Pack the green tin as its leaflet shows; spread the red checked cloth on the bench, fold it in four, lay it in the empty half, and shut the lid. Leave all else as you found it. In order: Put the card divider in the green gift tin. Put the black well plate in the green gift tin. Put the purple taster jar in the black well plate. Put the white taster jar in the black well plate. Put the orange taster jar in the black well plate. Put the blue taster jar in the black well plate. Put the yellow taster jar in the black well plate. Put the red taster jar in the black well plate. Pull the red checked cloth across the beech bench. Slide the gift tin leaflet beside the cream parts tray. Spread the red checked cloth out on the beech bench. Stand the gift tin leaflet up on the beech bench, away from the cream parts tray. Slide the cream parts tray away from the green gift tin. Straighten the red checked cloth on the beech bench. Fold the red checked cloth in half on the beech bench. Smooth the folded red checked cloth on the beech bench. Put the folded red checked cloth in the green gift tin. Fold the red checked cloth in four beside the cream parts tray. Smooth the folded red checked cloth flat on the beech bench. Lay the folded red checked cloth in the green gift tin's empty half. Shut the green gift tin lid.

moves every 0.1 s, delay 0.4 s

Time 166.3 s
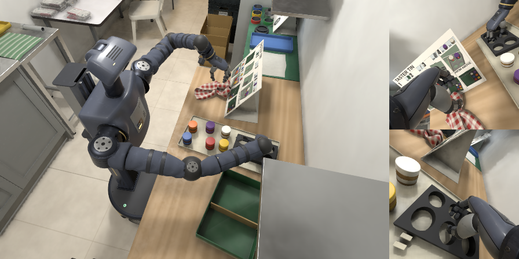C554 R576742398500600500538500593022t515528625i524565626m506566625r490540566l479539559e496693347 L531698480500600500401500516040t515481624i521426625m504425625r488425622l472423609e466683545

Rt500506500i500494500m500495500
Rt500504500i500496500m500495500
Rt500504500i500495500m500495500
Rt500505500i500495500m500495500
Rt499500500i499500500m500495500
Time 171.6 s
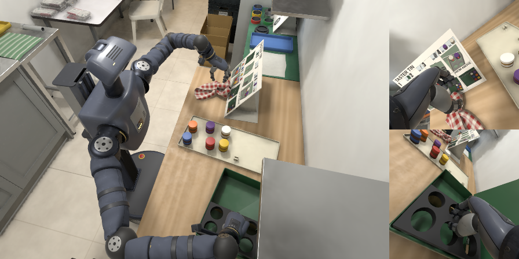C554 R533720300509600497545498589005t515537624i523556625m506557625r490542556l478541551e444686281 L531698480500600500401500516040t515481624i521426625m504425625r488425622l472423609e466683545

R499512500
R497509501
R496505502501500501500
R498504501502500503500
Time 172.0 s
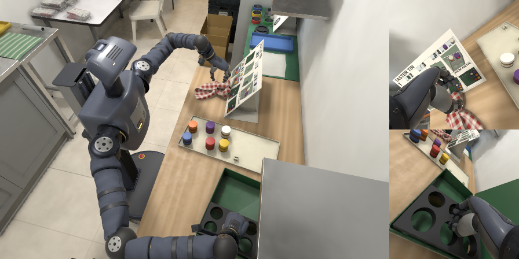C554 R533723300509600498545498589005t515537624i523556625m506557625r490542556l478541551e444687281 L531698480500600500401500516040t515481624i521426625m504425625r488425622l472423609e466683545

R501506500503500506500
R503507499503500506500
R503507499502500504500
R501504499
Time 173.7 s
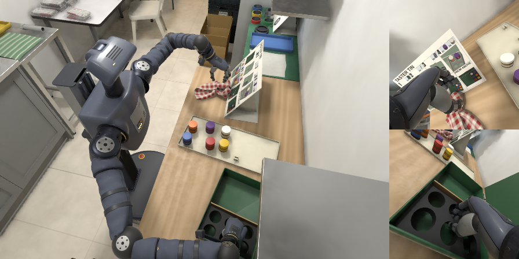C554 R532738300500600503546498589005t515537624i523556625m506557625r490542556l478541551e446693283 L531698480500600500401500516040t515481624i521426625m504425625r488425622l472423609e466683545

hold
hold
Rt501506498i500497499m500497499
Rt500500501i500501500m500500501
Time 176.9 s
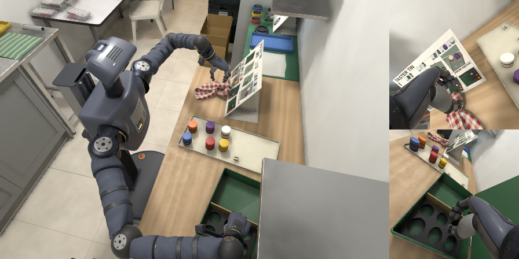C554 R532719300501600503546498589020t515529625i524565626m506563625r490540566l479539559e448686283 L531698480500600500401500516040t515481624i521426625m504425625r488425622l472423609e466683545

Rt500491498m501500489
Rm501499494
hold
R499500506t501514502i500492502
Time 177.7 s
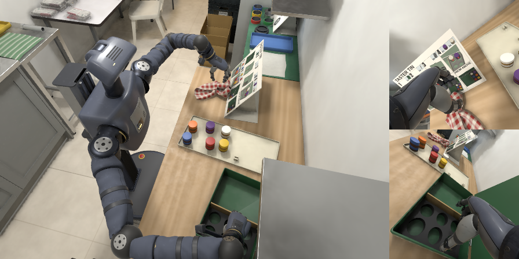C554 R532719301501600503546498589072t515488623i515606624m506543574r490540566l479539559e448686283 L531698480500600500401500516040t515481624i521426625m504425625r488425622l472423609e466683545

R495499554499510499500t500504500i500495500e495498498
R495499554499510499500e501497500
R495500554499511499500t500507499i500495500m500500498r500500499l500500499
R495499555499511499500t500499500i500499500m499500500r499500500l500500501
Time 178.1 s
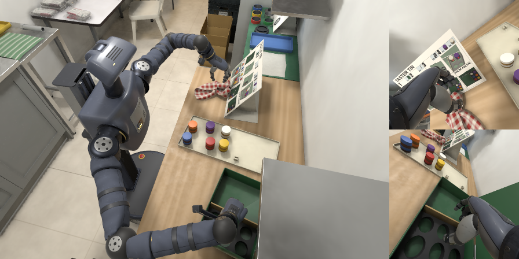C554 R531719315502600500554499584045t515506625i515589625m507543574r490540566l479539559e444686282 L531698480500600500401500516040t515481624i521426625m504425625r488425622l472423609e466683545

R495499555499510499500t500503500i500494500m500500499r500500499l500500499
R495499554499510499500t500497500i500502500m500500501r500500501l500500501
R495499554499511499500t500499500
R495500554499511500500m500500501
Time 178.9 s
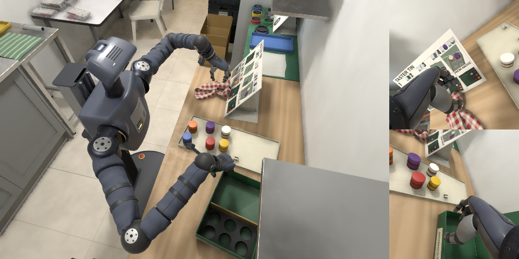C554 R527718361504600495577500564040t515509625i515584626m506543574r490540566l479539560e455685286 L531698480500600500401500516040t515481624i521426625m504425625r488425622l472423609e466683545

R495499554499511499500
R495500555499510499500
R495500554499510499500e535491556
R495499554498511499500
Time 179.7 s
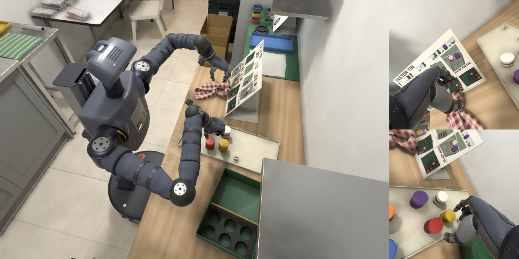C554 R523718407504599489593501537040t515509625i515585626m506543574r490540566l479539560e488681320 L531698480500600500401500516040t515481624i521426625m504425625r488425622l472423609e466684545

R498519520
R499517507500501500500
hold
hold
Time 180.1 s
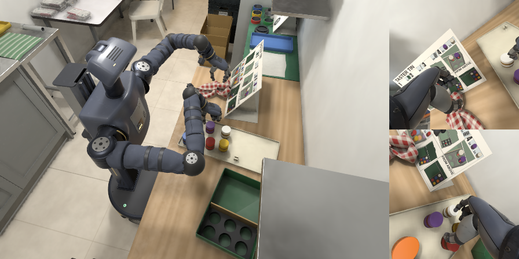C554 R521720429503599487597500523040t515509625i515585626m506543574r490540566l479539560e497679346 L531698480500600500401500516040t515481624i521426625m504425625r488425622l472423609e467684545

R500500500
hold
R500505500t500502500i500498500
R500512499t500507500i500493500m500500498r500500498l500500498e499503499
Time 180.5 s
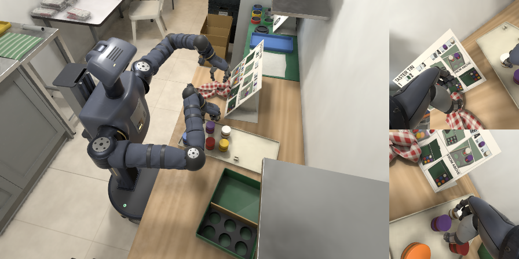C554 R520725432503599486598500521040t515509625i515585626m506543574r490540566l479539560e498682353 L531698480500600500401500516040t515481624i521426625m504425625r488425622l472423609e467684545

R500518500t500502500i500498500m500501500r500500499l500500499e500506499 Le497496501
R499520500t500499500i500501500m500500501r500500501l500499500
R499517500r500500501l500500501
R501507500
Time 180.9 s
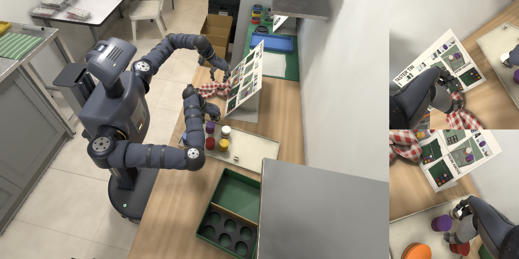C554 R520727432503599486598500522039t515510625i515584626m506543574r490540566l479539560e498683352 L531698480500600500401500516040t515481624i521426625m504425625r488425622l472423609e467684545

hold
hold
Rt500504500i500496500
Rt500505500i500495500
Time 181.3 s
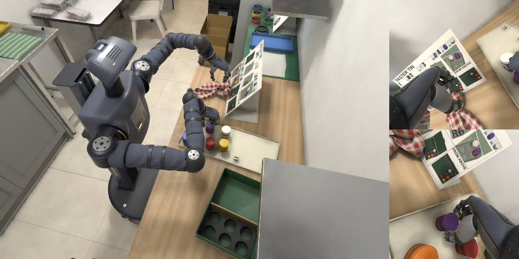C554 R520734433503599486598501522037t515511625i515583626m506543575r490540566l478539559e497686352 L531698480500600500401500516040t515481624i521426625m504425625r488425622l472423609e466683545

hold
Rt500504500i500495500
Rt500503500i500495500
Rt500504500i500495500
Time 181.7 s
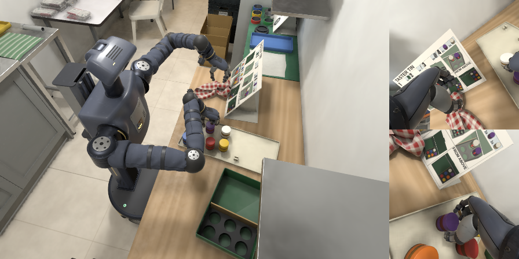C554 R520734432503599486598500522035t515512625i515581626m506543575r490540566l478539560e497686352 L531698480500600500401500516040t515481624i521426625m504425625r488425622l472423609e466683545

Rt500502499i500498499
Rt500506499i500494499m500500498r500500498l501500499
Rt501511498i501490498m500500497r500500497l501500497
Ri501489498m500500497r500500497
Rt500512498i501488498m500500497r500500497l501500497
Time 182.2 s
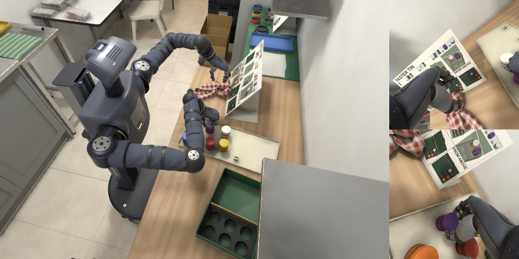C554 R520734432503599486598500522029t515516624i515576625m506543575r490540566l478539560e497686352 L531698480500600500401500516040t515481624i521426625m504425625r488425622l472423609e466683545

Rm500500497r500500497
Rm500500497r500500497l500500498
Rm500500497r500500497l500500498
hold
Rm500500497r500501497l500501498
R500498500
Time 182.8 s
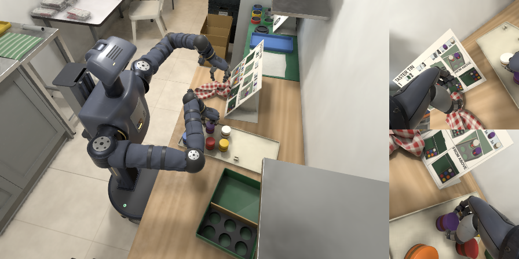C554 R520734432503599486598500522027t515517624i515575625m506544570r490540562l479539556e497686352 L531698480500600500401500516040t515481624i521426625m504425625r488425622l472423609e466683545

R500490500m500500497l500501498
R499480500m500501498r499501499
R499469500
R500462500e501477501
R500465500m500501499r500501499l500501499e500472501 Le500500500
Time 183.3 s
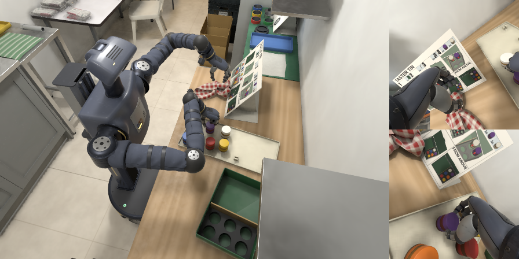C554 R520734432503599486598500522027t515517624i515575625m506544566r491541558l479540553e497686352 L531698480500600500401500516040t515481624i521426625m504425625r488425622l472423609e466683545

R499474500e499471500
R499487500e499483500
Re499492500
R500500499
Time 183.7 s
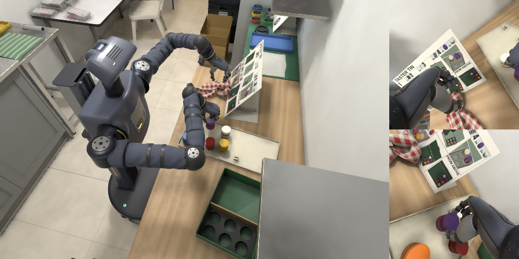C554 R520722432503599486598500522027t515517624i515575625m506545564r490542557l478541552e498680352 L531698480500600500401500516040t515481624i521426625m504425625r488425622l472423609e466682545

hold
hold
hold
R501500489
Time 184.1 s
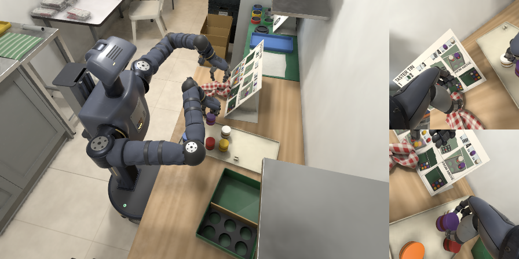C554 R520715433503599486598500522028t515517624i515575625m506545563r490542556l478542551e497672353 L531698480500600500401500516040t515481624i521426625m504425625r488425622l472423609e466683545

R502499476
R504498461
R505497451
R507495446
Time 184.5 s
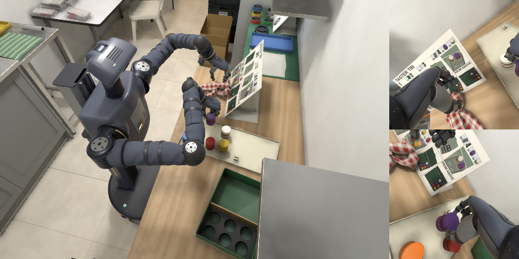C554 R520715432503599486598500522028t515517624i515575625m506545563r490542556l478542551e497672352 L531698480500600500401500516040t515481624i521426625m504425625r488425622l472423609e467684545

R507494446e482499450
R508493447500501500500e478497449
R509493447
R510493447
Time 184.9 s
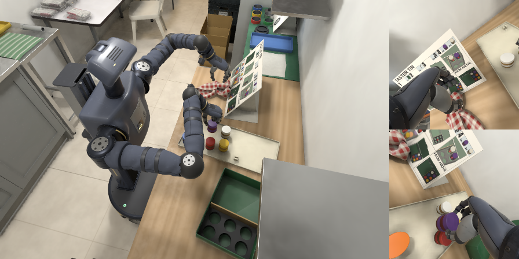C554 R522715418503599486598500522028t515517624i515575625m506545563r490542556l478542551e495673337 L531698480500600500401500516040t515481624i521426625m504425625r488425622l472423609e466684545

R510494447
R509495446
R509496446e466503463
R510497446500500499500e465501467
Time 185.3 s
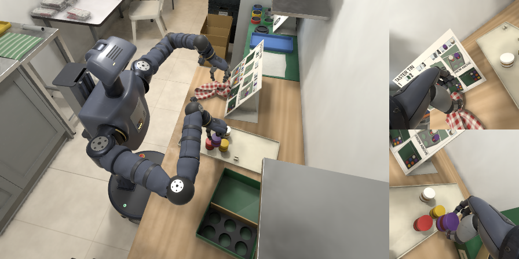C554 R525712395503599487598500521028t515517624i515575625m506545563r490542556l478542551e486673316 L531698480500600500401500516040t515481624i521426625m504425625r488425622l472423609e466683545

R510498447
R509499447
R509500446
R509500446
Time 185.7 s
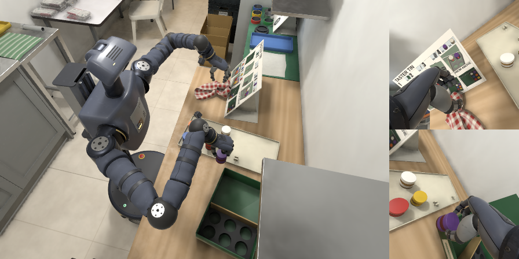C554 R530710372503599487598500521028t515517624i515575625m506545563r490542556l478542551e472675299 L531698480500600500401500516040t515481624i521426625m504425625r488425622l472423609e466683545

R509501446
R509501446
R509502447e476500490
R509501447499500499500
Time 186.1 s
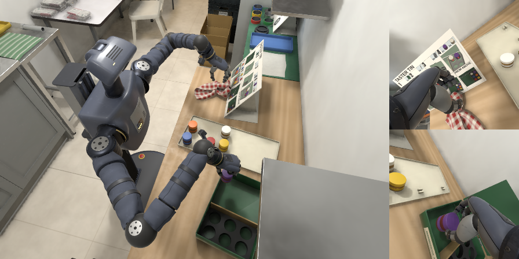C554 R534710348503599487598499521028t515517624i515575625m506545563r490542556l478542551e458676288 L531698480500600500401500516040t515481624i521426625m504425625r488425622l472423609e466683545

R509501446
R509501446
R508502446
R509502448
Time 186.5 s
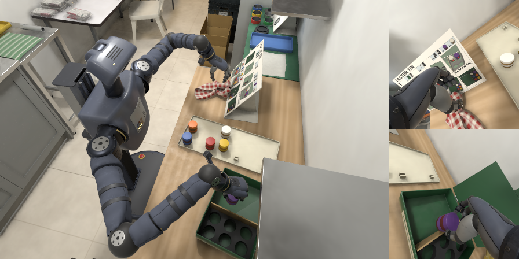C554 R538710325503599487598500521028t515517624i515575625m506545563r490542556l478542551e447678282 L531698480500600500401500516040t515481624i521426625m504425625r488425622l472423609e466683545

R508505451
R506517465
R503527481
R501529493e497505499
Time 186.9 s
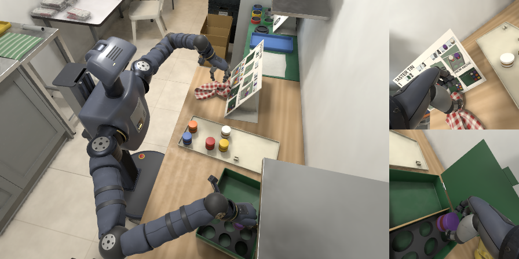C554 R542711302504599486598499521028t515517624i515575625m506545563r490542556l478542551e442679280 L531698480500600500401500516040t515481624i521426625m504425625r488425622l472423609e466683545

R500524499500500499500
R500513501
hold
R500500501
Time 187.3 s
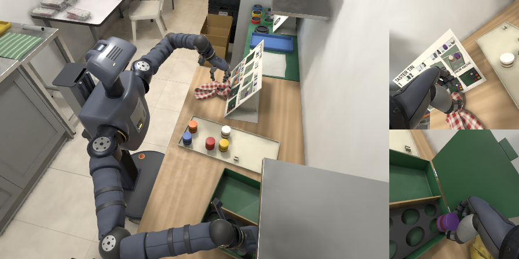C554 R544718287504599486598499521028t515517624i515575625m506545563r490542556l478542551e441682280 L531698480500600500401500516040t515481624i521426625m504425625r488425622l472423609e466683545

hold
hold
hold
R499504500
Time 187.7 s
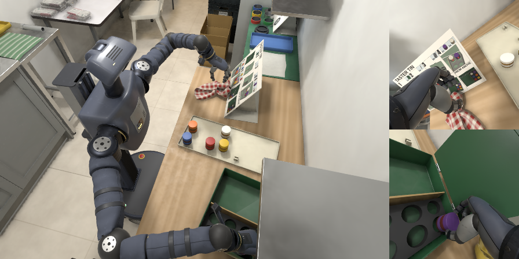C554 R544724286505599486598498521028t515517624i515575625m506545563r490542556l478542551e440683280 L531698480500600500401500516040t515481624i521426625m504425625r488425622l472423609e466683545

R499509500500500501500
R500513500
R501515500
R500517500
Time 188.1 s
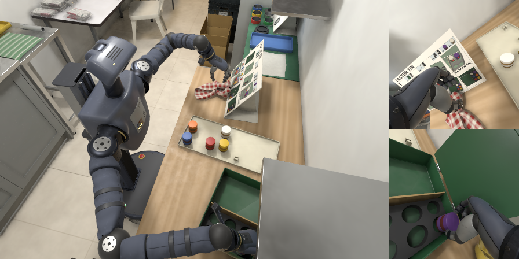C554 R544725286505599486598498521028t515517624i515575625m506545563r490542556l478542551e440683280 L531698480500600500401500516040t515481624i521426625m504425625r488425622l472423609e466683545

R500515500
R500509500
hold
hold
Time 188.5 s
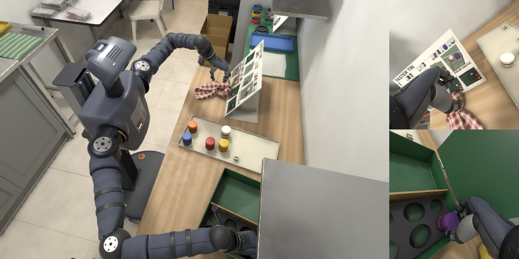C554 R544731286504599486598499521028t515517624i515575625m506545563r490542556l478542551e440684280 L531698480500600500401500516040t515481624i521426625m504425625r488425622l472423609e466683545

Rt501509499i501491499r500501500
Rt500503500i500497500r500501500
Rt500499500i500501500r500499500
Rt500498500i500502500r500499500
Rt500497500i500502500
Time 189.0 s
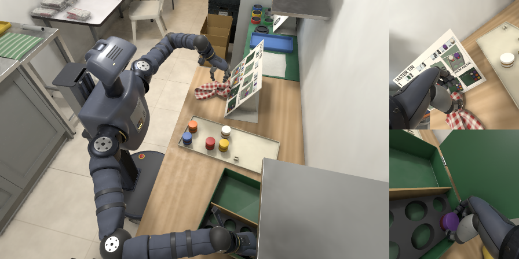C554 R544734286504599486598499521028t514517624i515575625m506545563r490542556l478542551e440685280 L531698480500600500401500516040t515481624i521426625m504425625r488425622l472423609e466683545

hold
Rt500499500i500501500
Ri500501500m500499505r500500503l500499503
Ri500502500m500498507r500499503
Rm500498507r500499507l501498506
R500498500t501500500m500500506r500499505l500499503
R500490500m500500504
R500479501m500500503r500500502l500500502
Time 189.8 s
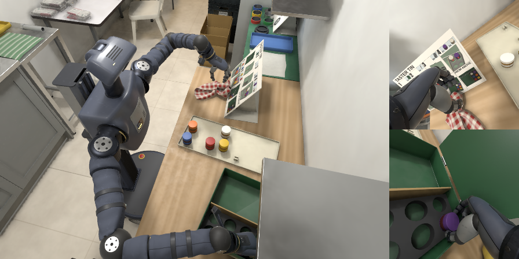C554 R544734286504599486598499521032t514514624i515578625m506544566r490542558l478541552e440685280 L531698480500600500401500516040t515481624i521426625m504425625r488425622l472423609e466683545

R499468505r500500502
R499463512r500500502
R499473528r500500502l501500502
R499488544e507494502
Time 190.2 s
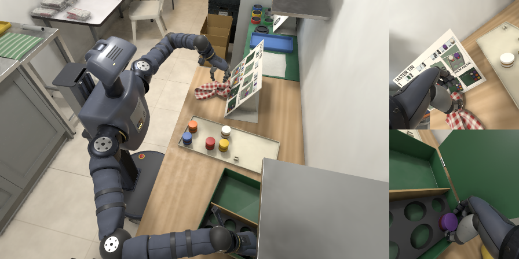C554 R544731286504599486598499521033t515514624i515580625m506543573r490541563l478540556e440685280 L531698480500600500401500516040t515481624i521426625m504425625r488425622l472423609e466683545

R499497552e510494503
R499499553
R499500554
R499500553
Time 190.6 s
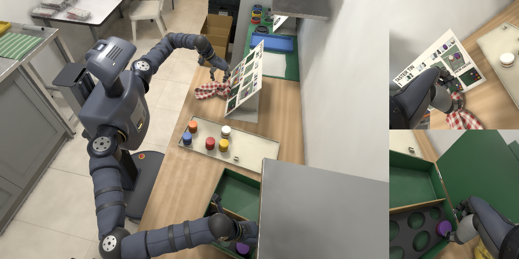C554 R544719295504599486598499521032t515514624i515580625m506543574r490541566l479539559e441682280 L531698480500600500401500516040t515481624i521426625m504425625r488425622l472423609e466683545

R499500553
R498499553
R498499553e527496514
R499499553
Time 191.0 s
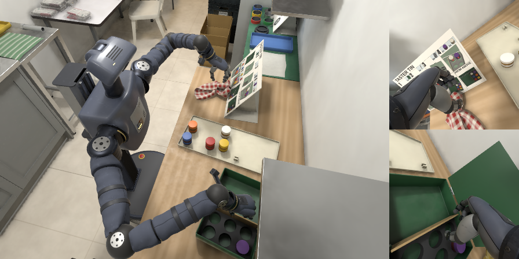C554 R544719318504599486598499521032t515514624i515580625m506543574r490541566l479539559e446681282 L531698480500600500401500516040t515481624i521426625m504425625r488425622l472423609e466683545

R499499553
R499500553
R498500553
R498500553500500501500e532496528
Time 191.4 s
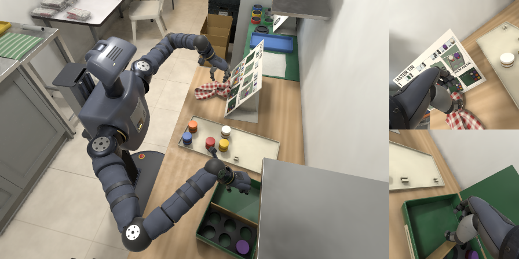C554 R543718340504599486598499521032t515514624i515580625m506543574r490541566l479539559e456680287 L531698480500600500401500516040t515481624i521426625m504425625r488425622l472423609e466683545

R499499553e532496531
R499499553e530497533
R499499553e528498535
R499499553e527496539
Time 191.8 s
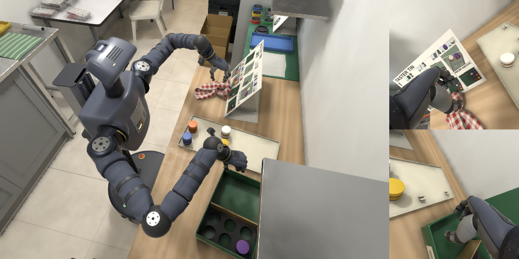C554 R542718363504599486598499521032t515514624i515580625m506543574r490541566l479539559e470680296 L531698480500600500401500516040t515481624i521426625m504425625r488425622l472423609e466683545

R498500553e525497541
R498500553e522498542
R498500553e520497546
R499500552e517497547
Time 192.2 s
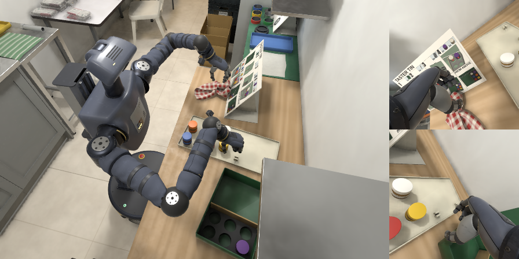C554 R542718386503599486598500521032t515514624i515580625m506543574r490541566l479539559e483678311 L531698480500600500401500516040t515481624i521426625m504425625r488425622l472423609e466683545

R499504549e513499544
R499510544
R499516528
R499518512
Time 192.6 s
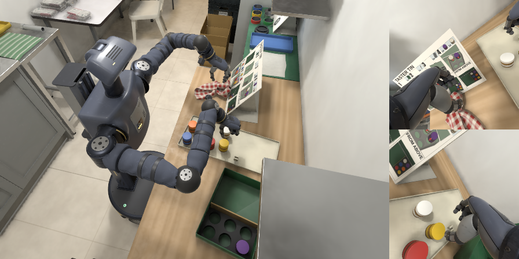C554 R541718409503599486598500521032t515514624i515580625m506543574r490541566l479539559e493677330 L531698480500600500401500516040t515481624i521426625m504425625r488425622l472423609e466683545

R500512502
R500505500
hold
hold
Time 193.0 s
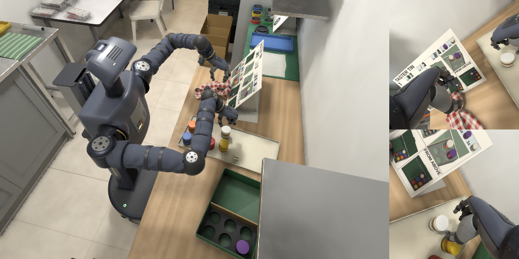C554 R541723424503599486598500521032t515514624i515580625m506543574r490541566l479539559e497678346 L531698480500600500401500516040t515481624i521426625m504425625r488425622l472423609e466683545

R500508499t500496500i500504500
R500516499
R500521499
R500519500
